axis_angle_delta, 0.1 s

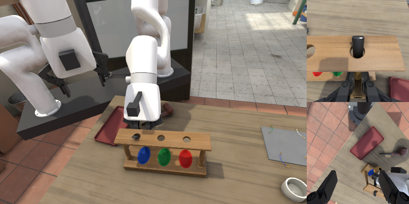R 424 -76 215, 0 0 -100, 0 100 0, 89. L 563 26 84, 56 -35 -75, -54 -84 0, 14. Camera 856 -24 462, -72 24 -66, 40 91 -10

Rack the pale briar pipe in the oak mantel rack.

right position: 0.0 0.0 0.0
left position: -0.8 0.6 -0.5; rotation: 0.50 0.86 0.10 5.4; gripper: 0.0
